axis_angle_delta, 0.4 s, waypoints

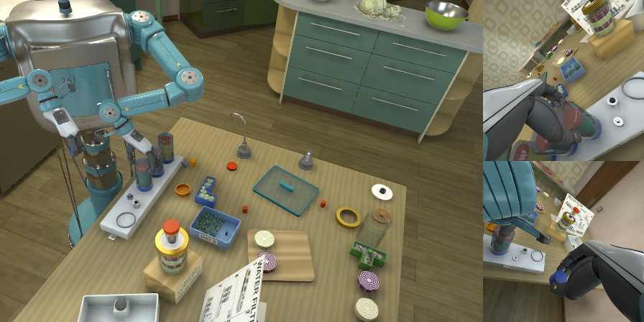R 376 -78 279, 0 0 -100, 96 28 0, 23, tips 15 25 124, 21 62 126, 4 62 125. L 392 125 159, 0 0 -100, -65 -76 0, 64, tips 15 -7 124, 21 -86 125, 4 -86 125. Base. Camera 1391 -49 1146, -63 36 -69, 42 90 9

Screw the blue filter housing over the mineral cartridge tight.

right position: -0.1 0.0 0.0; rotation: -0.97 0.14 -0.17 0.3; gripper: 0.8; thumb: 0.1 1.6 -0.4; index: 0.0 -1.0 -0.3; middle: 0.1 -0.5 -0.2
left position: 0.0 0.0 0.0; rotation: 0.00 -0.01 -1.00 4.4; gripper: 5.3; thumb: 0.1 -0.9 0.0; index: 0.0 0.5 0.0; middle: 0.0 0.3 0.0
base: 0.0 0.0 0.0
